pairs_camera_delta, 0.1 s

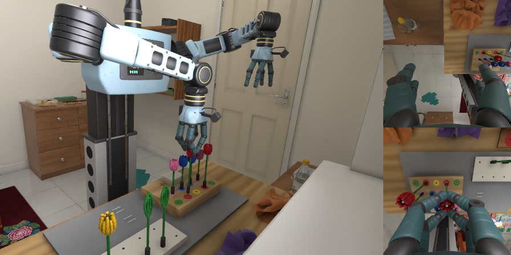R -2 62 711, -7 96 27, -64 16 -75, 0, tips 19 -5 130, 19 5 131, -19 5 130, -19 -5 131. L 261 -171 906, -7 96 27, -65 16 -74, 112, tips 19 66 131, 19 -66 131, -19 -66 131, -19 66 131. Base. Camera 465, 7 -96 -27

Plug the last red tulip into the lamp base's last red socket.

R: position x=+0 y=+7 z=+2 thumb thumb_x=+0 thumb_y=+12 thumb_z=-7 index index_x=+0 index_y=-22 index_z=-13 middle middle_x=+0 middle_y=-21 middle_z=-12 ring ring_x=+0 ring_y=+21 ring_z=-12 | L: rotation rx=+0.0 ry=+0.0 rz=-0.1
